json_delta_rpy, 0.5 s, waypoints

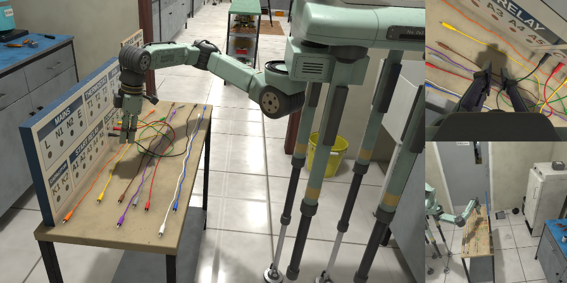R 702 119 896, 16 8 -98, 50 -86 1, 18. Base. Camera 364 1019 1410, 6 -87 -49, -99 -10 4

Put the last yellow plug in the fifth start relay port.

{"arm": {"position": {"x": 8.2, "y": 116.6, "z": -4.4}, "rotation": {"roll": -0.7, "pitch": 1.3, "yaw": 39.1}}}
